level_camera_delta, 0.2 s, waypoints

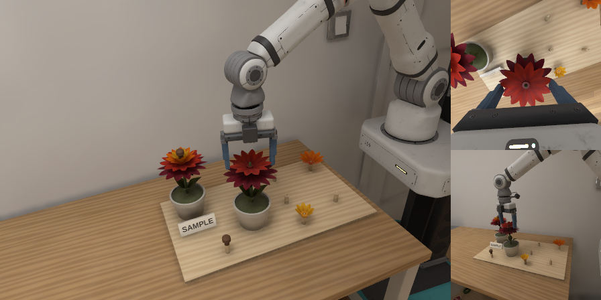R 23 443 654, 0 100 0, 100 0 5, 97. Camera 1449, -4 53 85, 100 8 0

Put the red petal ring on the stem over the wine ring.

R501509500500500500499
